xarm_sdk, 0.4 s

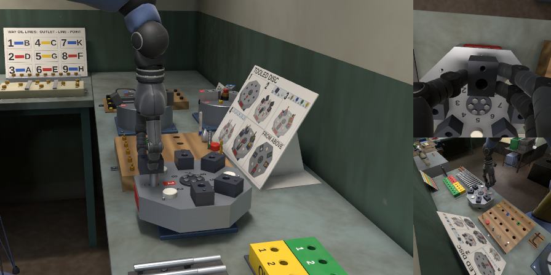R 343 -767 962, 0 1 -100, 39 92 0, 33, tips 0 -28 176, 15 27 178, -15 27 177. Camera -166 -1609 1356, 59 74 -33, 79 -61 3
arm.set_servo_cartesian([343.3, -767.4, 961.7, 179.8, -0.2, 156.7])
arm.set_gripper_position(185)
arm.move_thumb(0.0, -28.5, 175.6)
arm.move_index(15.2, 27.3, 177.6)
arm.move_middle(-15.2, 27.2, 177.5)

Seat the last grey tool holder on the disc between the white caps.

arm.set_servo_cartesian([343.4, -767.0, 941.5, 179.8, -0.2, 156.8])
arm.set_gripper_position(104)
arm.move_thumb(0.0, 5.8, 159.9)
arm.move_index(15.2, -1.1, 166.8)
arm.move_middle(-15.2, -0.8, 166.7)
